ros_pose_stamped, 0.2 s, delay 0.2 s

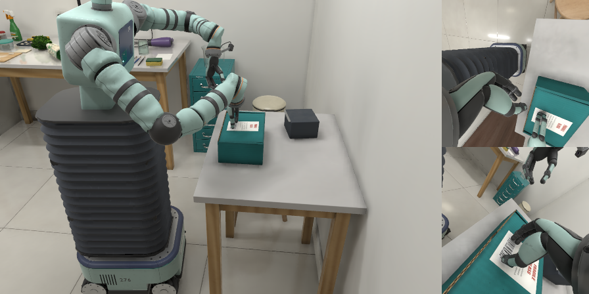R 468 -49 836, 0 0 -100, 12 99 0, 34, tips 12 16 105, 17 63 105, 3 63 105. L 421 99 924, 48 -65 -59, 67 -17 73, 15, tips 13 -25 105, 18 -53 105, 3 -53 105. Base. Camera 445 -1207 1420, -2 86 -51, 100 1 -1
right_pose: {position: {x: 0.4682, y: -0.0493, z: 0.8364}, orientation: {x: 0.061, y: 0.998, z: -0.001, w: 0.002}}
right_gripper: {position: 0.0345}
right_thumb: {thumb_x: 0.0124, thumb_y: 0.0156, thumb_z: 0.1047}
right_index: {index_x: 0.0171, index_y: 0.0626, index_z: 0.1054}
right_middle: {middle_x: 0.0035, middle_y: 0.0627, middle_z: 0.1054}
left_pose: {position: {x: 0.4209, y: 0.0995, z: 0.9237}, orientation: {x: 0.763, y: 0.460, z: 0.039, w: 0.452}}
left_gripper: {position: 0.0154}
left_thumb: {thumb_x: 0.0131, thumb_y: -0.0253, thumb_z: 0.1048}
left_index: {index_x: 0.0176, index_y: -0.0533, index_z: 0.1054}
left_middle: {middle_x: 0.0030, middle_y: -0.0532, middle_z: 0.1055}
base: {forward: 0.0000, left: 0.0000, turn_left: 0.000}

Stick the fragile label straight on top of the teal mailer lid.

right_pose: {position: {x: 0.4671, y: -0.0834, z: 0.8967}, orientation: {x: 0.061, y: 0.998, z: 0.000, w: 0.002}}
right_gripper: {position: 0.0705}
right_thumb: {thumb_x: 0.0123, thumb_y: -0.0017, thumb_z: 0.1047}
right_index: {index_x: 0.0178, index_y: 0.0803, index_z: 0.1054}
right_middle: {middle_x: 0.0035, middle_y: 0.0809, middle_z: 0.1054}
left_pose: {position: {x: 0.4215, y: 0.0995, z: 0.9236}, orientation: {x: 0.763, y: 0.461, z: 0.039, w: 0.452}}
left_gripper: {position: 0.0597}
left_thumb: {thumb_x: 0.0131, thumb_y: -0.0007, thumb_z: 0.1049}
left_index: {index_x: 0.0176, index_y: -0.0774, index_z: 0.1055}
left_middle: {middle_x: 0.0030, middle_y: -0.0775, middle_z: 0.1055}
